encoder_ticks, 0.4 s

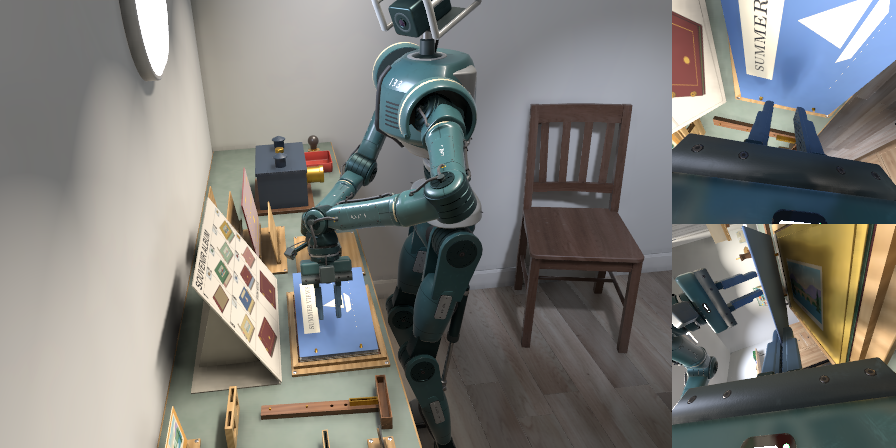R joints 25 -8 -60 64 -84 44 7, 318 274 75, -18 96 -22, 0 -23 -97, 1. L joints 33 79 -58 113 55 -84 -52, 343 455 90, -1 33 -94, -100 -1 0, 28. Torso joints 495. Base. Camera 402 1633 909, -6 -89 -45, -99 9 -5
2335,1960,1362,2779,1089,2545,2129,1,2427,2950,1388,3339,2679,1096,1462,28,495,0,0,2048

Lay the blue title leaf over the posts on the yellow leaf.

2332,1956,1365,2768,1095,2546,2114,0,2427,2950,1388,3339,2679,1096,1462,28,495,0,0,2048
